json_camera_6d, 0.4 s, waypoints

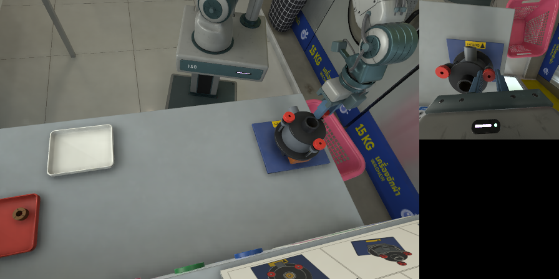R 305 -74 650, -10 46 88, 93 -28 25, 26. Camera 1463, 11 -46 -88
{"arm": {"position": [0.305, -0.074, 0.650], "rotation": [-0.364, -0.844, 0.393, 0.926, -0.281, 0.253], "gripper": 0.026}}

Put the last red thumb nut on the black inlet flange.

{"arm": {"position": [0.304, -0.073, 0.651], "rotation": [-0.373, -0.842, 0.390, 0.922, -0.289, 0.256], "gripper": 0.041}}
